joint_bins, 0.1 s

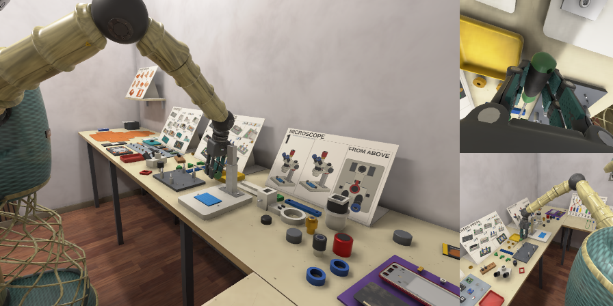R joints 121 30 33 92 -39 -50 -81, 800 -194 59, -7 25 -96, -96 -28 0, 33. Torso joints 551. Base. Camera 461 -1110 393, 40 88 -25, 91 -41 2

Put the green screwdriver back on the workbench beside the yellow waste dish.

128 128 128 128 128 128 128 41 128 128 128 128
